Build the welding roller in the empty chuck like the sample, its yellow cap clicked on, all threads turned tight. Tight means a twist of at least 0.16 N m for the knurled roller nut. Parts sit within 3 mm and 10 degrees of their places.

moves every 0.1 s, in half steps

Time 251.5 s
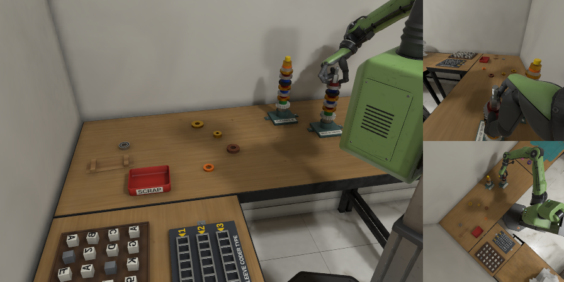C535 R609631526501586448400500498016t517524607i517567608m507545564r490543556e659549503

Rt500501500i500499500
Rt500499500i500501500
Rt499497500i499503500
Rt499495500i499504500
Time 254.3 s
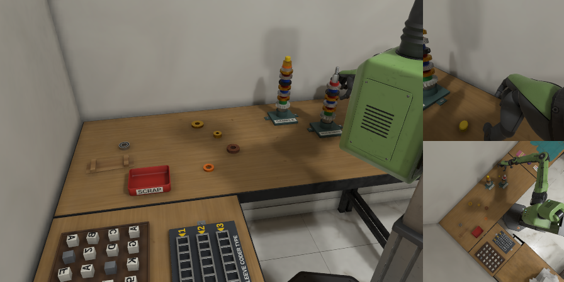C535 R628659564458591500472487595041t515508617i515585618m507544574r490540566e685574492

R529518518506538501500
R530516517506538501500
R533512517506540501500
R536508518507538500500
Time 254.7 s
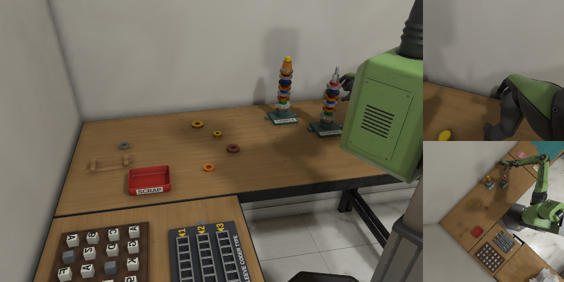C535 R635662569459590515500483599041t515508617i515585618m507544574r490540566e688578489

R538504517509538498500
R538500517510538500500
R538494517511538502500
R536488515513536500500
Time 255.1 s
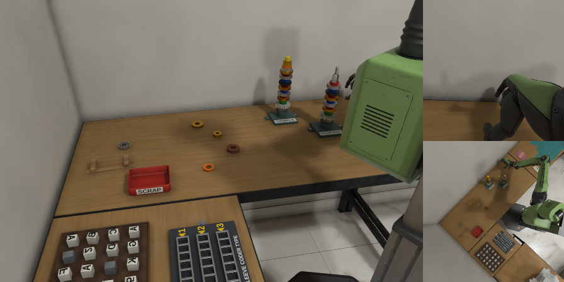C535 R644661573466588533527476593041t515508617i515585618m507544574r490540566e690582487

R535480516514536499500
R532474516516536501500
R528464514518534501500
R520454513518534501500e504524489
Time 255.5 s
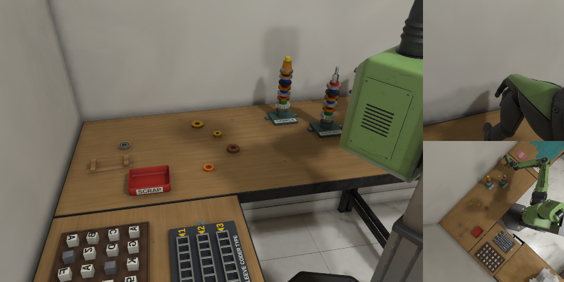C535 R651655577476583550550466580041t515508617i515585618m507544574r490540566e692588484

R508442511520534503500e499522496
R493430510521532504500
R473414508518528507500
R456406501516522508500
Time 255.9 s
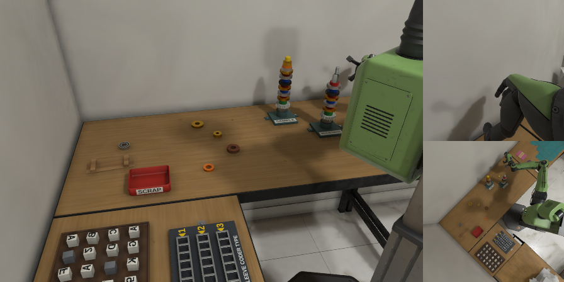C535 R648639579486574565567459561041t515508617i515585618m507544574r490540566e691596482

R438406494512514509500
R429412489506506508500
R421418482503498508500
R418426477503492508500
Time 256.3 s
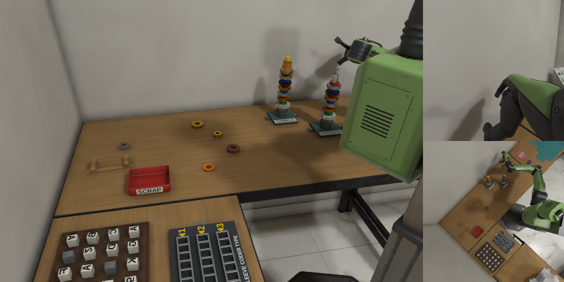C535 R632621576484571568571461558041t515508617i515585618m507544574r490540566e682611485

R415432471502486506500
R413438468501484504500
R412444464498480504500
R410450460497478502500
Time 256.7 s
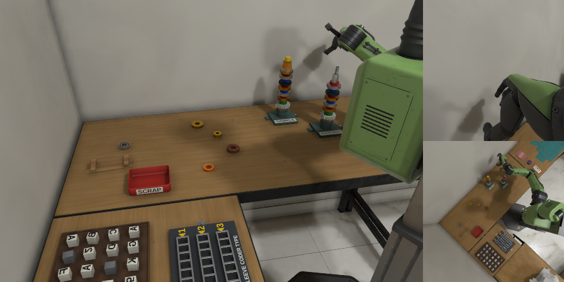C535 R614608569473571565565463567041t515508617i515585618m507544574r490540566e668622490

R409456456498474501500
R407462453498472501500
R407468450497472500500
R406474448496470498500
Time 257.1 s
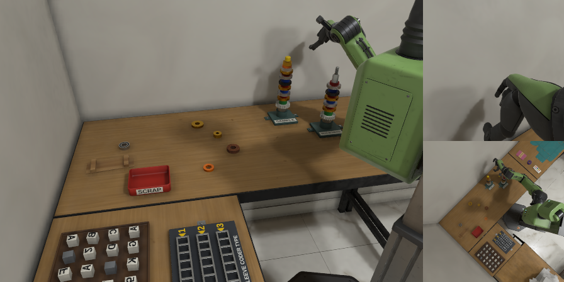C535 R594601559460572557550465579041t515508617i515585618m507544574r490540566e648631493

R403482448496468498500
R400490450493466498500
R399498453493466498500
R397508457493466498500
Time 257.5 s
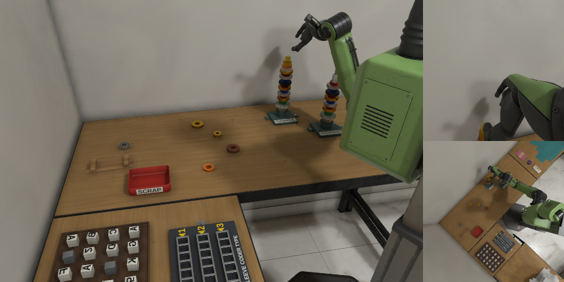C535 R573599548450575543528468590041t515508617i515585618m507544574r490540566e625636492

R397516463490466497500
R395524471489468498500
R394532480489470498500
R396540488489474498500
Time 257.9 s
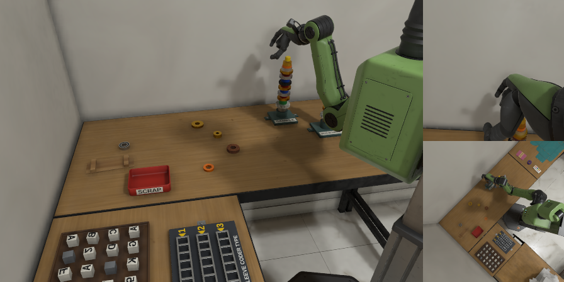C535 R550605542444579524506475597041t515508617i515585618m507544574r490540566e604639485

R396546496489476498500
R400554500489478498500
R404560505489482498500
R409568509489486498500
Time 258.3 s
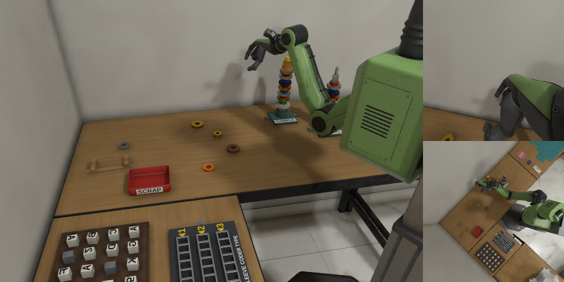C535 R529617542442581509491483598041t515508617i515585618m507544574r490540566e591639478

R414572512489488498500
R420578513492490499500
R426582511492492499500
R429588509492492499500
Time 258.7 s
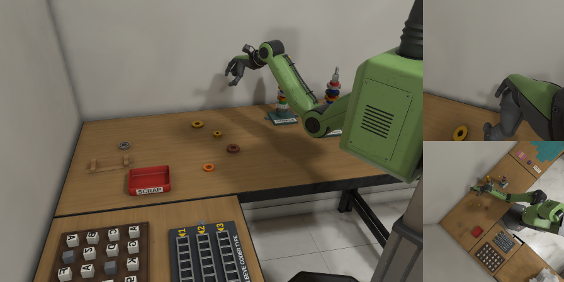C535 R512634544443582498483491598041t515508617i515585618m507544574r490540566e584638474

R435590507493494498500
R442596503493494498500
R447600500494496499500
R454596495494498499500
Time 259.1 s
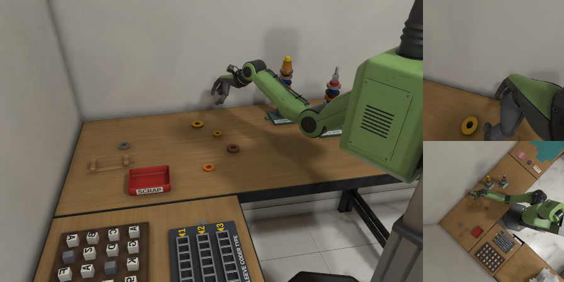C535 R499654543445583491478496597041t515508617i515585618m507544574r490540566e580636472

R464588492494498499500
R478564494496498498500
R492534496
hold
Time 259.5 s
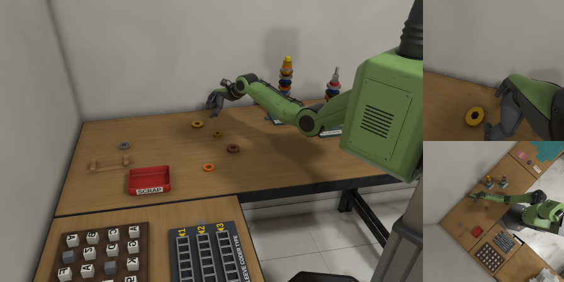C535 R495665542446583488477499597041t515508617i515585618m507544574r490540566e578635471

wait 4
R501500502
hold
hold
hold
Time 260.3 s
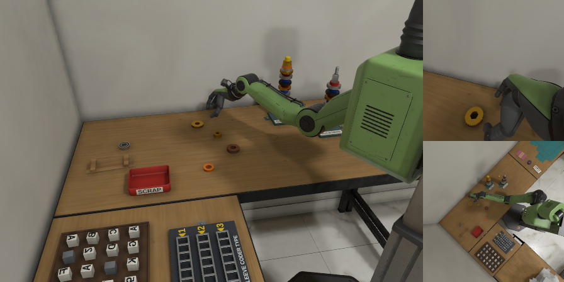C535 R495665542446583488477499597041t515508617i515585618m507544574r490540566e578635471

R495514496
R491528494497500500500
R491522494
R496506498
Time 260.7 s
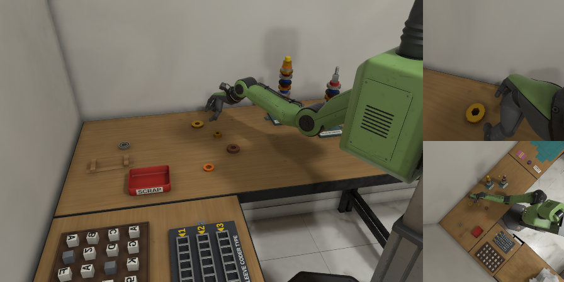C535 R494669541446583487477500597041t515508617i515585618m507544574r490540566e578635471

hold
hold
hold
R480504493500496500500
R459510486500494500500
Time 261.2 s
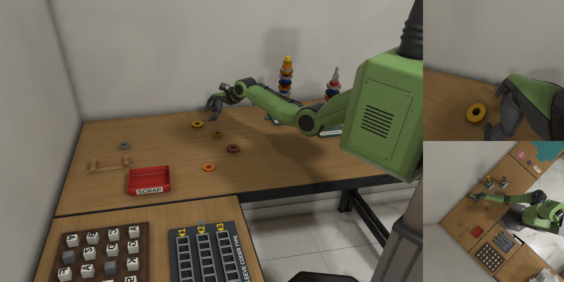C535 R492669541446583486476500597041t515508617i515585618m507544574r490540566e577634471

R455512487501494502500
R464514489500496500500
R474516492500496500500
R482518496
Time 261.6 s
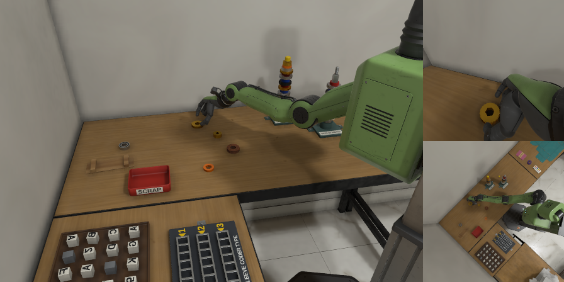C535 R484672538446583484472500596041t515508617i515585618m507544574r490540566e572628473

R490520497
R496518498
R500516500
R500512500t500503496i500497495
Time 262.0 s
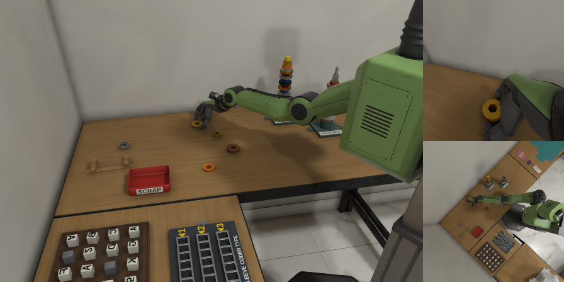C535 R483676537446583484472500596041t515508617i515585618m507544574r490540566e571626474

R497510500t500503500i500497500
R496512498t501507499i501494499m500500498r500501499
R496510498t500502499i500499499m499500500r500500501
R497514500t500505499i501495498m500500499r500500499
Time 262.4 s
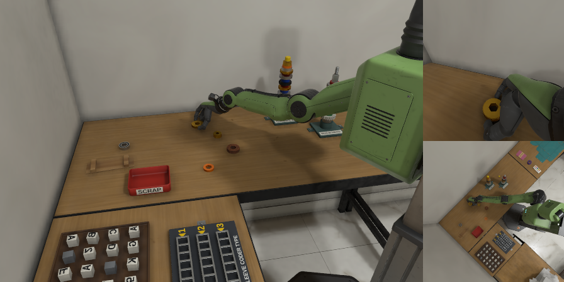C535 R482677537446583484472500596034t516513615i515580616m506544573r490540565e571624475

Rt499509499i501492498m500500497r500500497
R500510500t499511499i501490498r500500497
Rm500500497r500500497
Rt499508498i501494497m500500497r500500497
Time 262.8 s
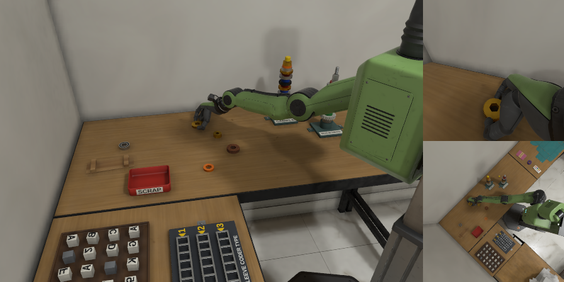C535 R482678537446583484472500596029t517516614i516576614m506544570r490540562e570623475

Rm500500497
Ri501494497m500500497r500500497
Rt498508498m500500497r500501497
Rm500500497
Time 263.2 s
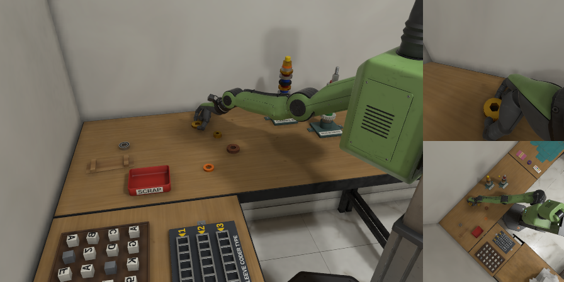C535 R482678537446583484471500596029t518516612i516576612m506544566r490541559e570623475

hold
Rt498508498i501493498m500501498r500501498
R501500502
R501490502e501486502
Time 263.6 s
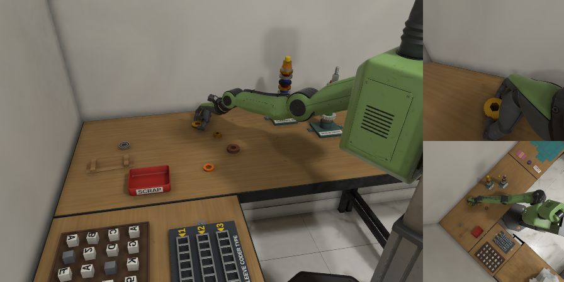C535 R482678537446583484472500596029t517516612i516576612m506544564r490542557e570623475

R501472502e500470500
R501452502e502462499
R502446499e502464496
R502448499e502464496
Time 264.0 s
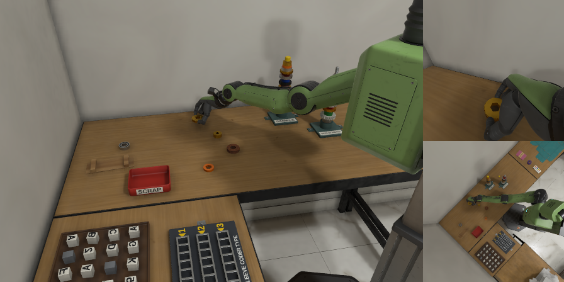C535 R482670538446583484472500596029t515517612i516576612m506545563r490542556e570617475

R500454500e500460497
R499458498t502508498i501493497r499501500e500460500
R499462498e500458500
R500460500e500458500
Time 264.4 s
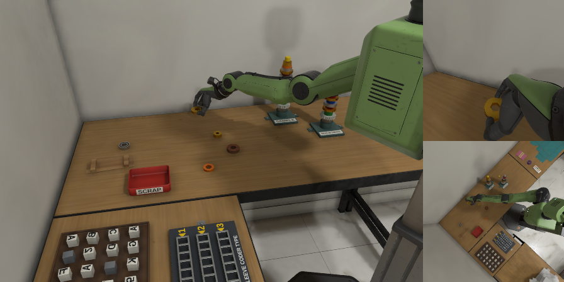C535 R482661537446583484471500596029t516517611i516576611m506545563r489543556e570608475

R500460500e500460500
R500460500e500460500
R502470499e500454503
Re498468504
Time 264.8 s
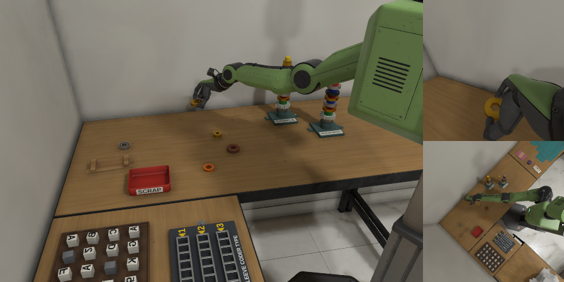C535 R482653537446583484472500596028t516517611i516576611m506545563r489543556e570599475

R500496500
hold
hold
R500498500
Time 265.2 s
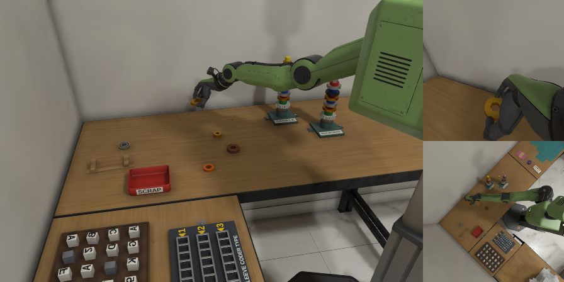C535 R482653537446583484472500596028t516517611i516576611m506545563r489543556e570597475

R502498499
R514490502498502497500
R531484501495502494500
R550476500492504493500
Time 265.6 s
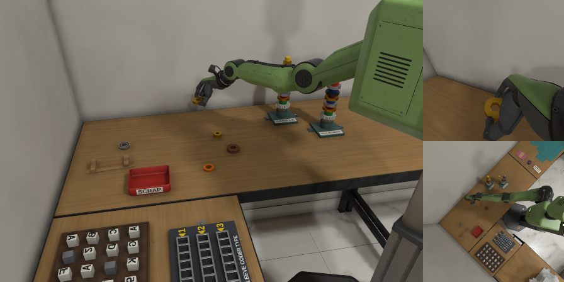C535 R485651538448584483472502596028t516517611i516576611m506545563r489543556e572601474

R562472493491504492500
R576468488492504489500
R584468482492504489500
R592468476492506489500
